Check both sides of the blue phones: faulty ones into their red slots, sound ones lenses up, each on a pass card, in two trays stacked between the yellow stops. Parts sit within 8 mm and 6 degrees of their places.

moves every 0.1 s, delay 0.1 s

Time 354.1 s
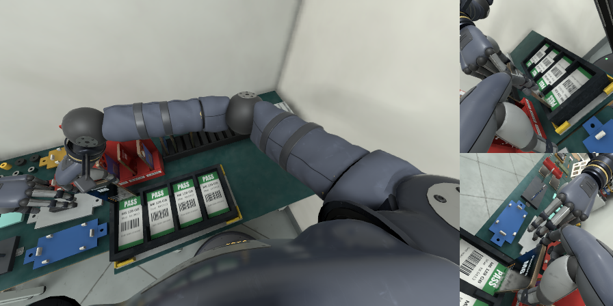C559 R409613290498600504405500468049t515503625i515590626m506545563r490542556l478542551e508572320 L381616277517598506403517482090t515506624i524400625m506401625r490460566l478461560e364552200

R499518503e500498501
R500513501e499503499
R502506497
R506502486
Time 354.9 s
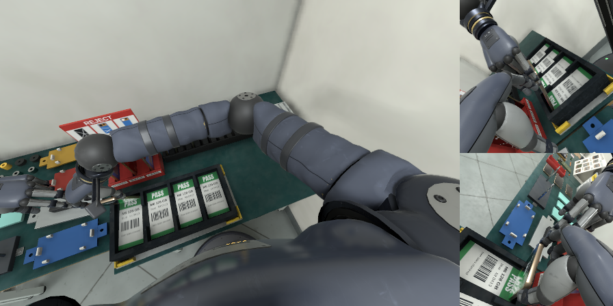C559 R413621278498600505405500469049t515503625i515590626m506545563r490542556l478542551e509575319 L381616277516598506403517482090t515506624i524400625m506401625r490460566l478461560e364552200

R512522468e500521491
R510525473e503534486
R509528476e506543480
R507529482e507540480
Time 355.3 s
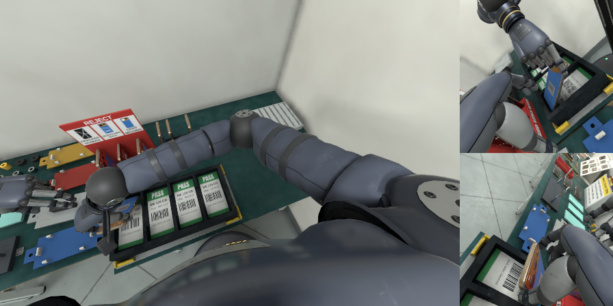C559 R418632266499600504405500469049t513503625i515590626m506545563r490543556l478542551e510588313 L381616277517598506403517482090t515506624i524400625m506401625r490460566l478461560e364552200

R505529487e508534481
R503527492e508529482
R502523494t503522499e506520486
R502518497e505513491
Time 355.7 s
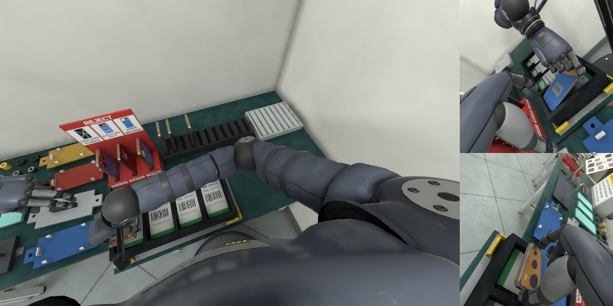C559 R419643261499600504405500469049t514503625i515590626m506545563r490543556l478542551e513600306 L381616277516598506403517482090t515506624i524400625m506401625r490460566l478461560e364552200

R501513499t503517500i501483500e504511493
Rt500506500i500494500
R500501500t499499500i500501500
Rt499498500i500502500
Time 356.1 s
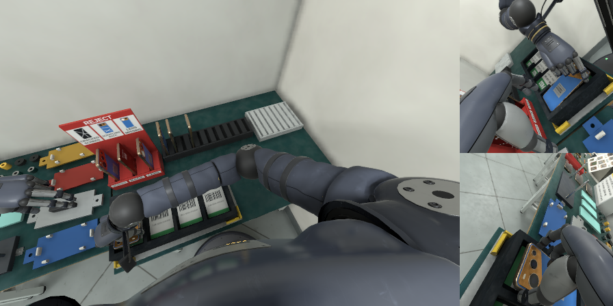C559 R420646261499600505405500469051t514502624i515591626m506545563r490543556l478542551e514603304 L381616277517598506403517482090t515506624i524400625m506401625r490460566l478461560e364552200

Rt499497500i500503500
Rt500497500i500503500
Ri500503500m500499503r500499502l500499501
Rt501498500i500503500m500499507r501497503l500500503
